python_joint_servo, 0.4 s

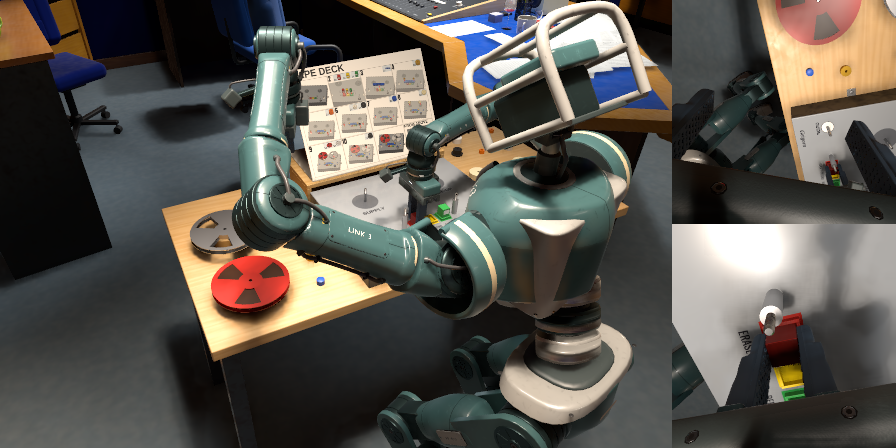R joints 97 28 -93 119 -84 87 17, 346 -55 94, 0 0 -100, 96 -27 0, 23. L joints 147 54 -108 94 -55 116 93, 369 299 374, 0 0 -100, 76 -65 0, 110. Torso joints 265. Base. Camera -332 768 838, 62 -52 -59, -65 -76 -2
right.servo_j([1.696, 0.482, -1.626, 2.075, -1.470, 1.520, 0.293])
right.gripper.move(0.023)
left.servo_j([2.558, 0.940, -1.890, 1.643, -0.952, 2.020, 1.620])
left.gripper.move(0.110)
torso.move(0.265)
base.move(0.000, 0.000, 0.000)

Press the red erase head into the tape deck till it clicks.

right.servo_j([1.694, 0.482, -1.627, 2.075, -1.473, 1.519, 0.293])
right.gripper.move(0.038)
left.servo_j([2.558, 0.940, -1.890, 1.642, -0.952, 2.021, 1.619])
